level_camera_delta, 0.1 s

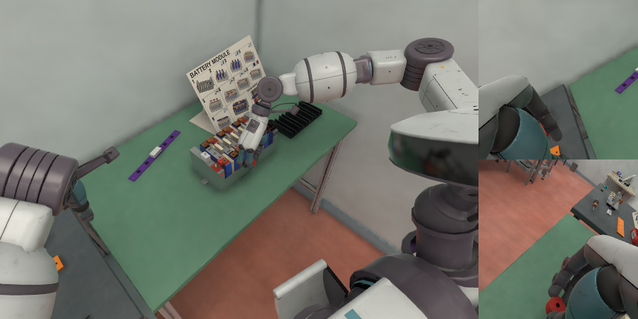R 33 730 640, -1 100 0, -60 0 -80, 18, tips 22 40 153, 34 79 154, 9 77 154. L -346 501 308, 0 100 1, 77 1 -64, 11, tips 22 -36 153, 23 -81 155, 9 -54 93. Base. Camera 850, -1 75 66, 100 2 0

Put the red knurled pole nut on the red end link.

R483471497499472499485t501515496i498490497m499493497 L499501500500500500501t500500500i500500500m500500500 B500500500
